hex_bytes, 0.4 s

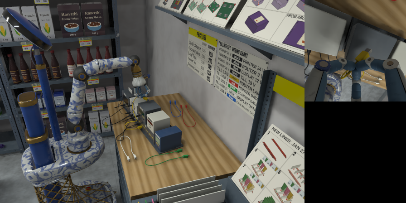R -78 711 1427, 17 99 -4, 25 -8 -96, 1, tips 0 -8 134, 10 5 130, -4 5 135. Base. Camera 1790, -1 46 89, 100 2 0

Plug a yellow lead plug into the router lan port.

8007FF804800800800FFF80080080080080080080080080077679B801
